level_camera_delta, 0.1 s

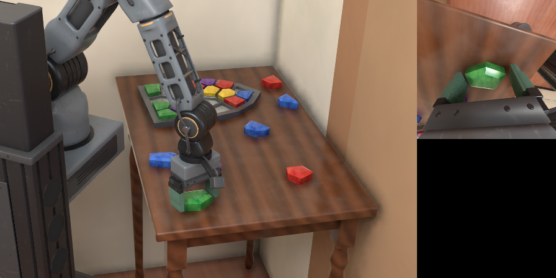R -6 876 1253, 1 100 -1, -79 0 -61, 84. Base. Camera 1680, 1 50 86, 100 -3 0

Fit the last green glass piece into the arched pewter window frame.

R500500500500500500478 B500500500
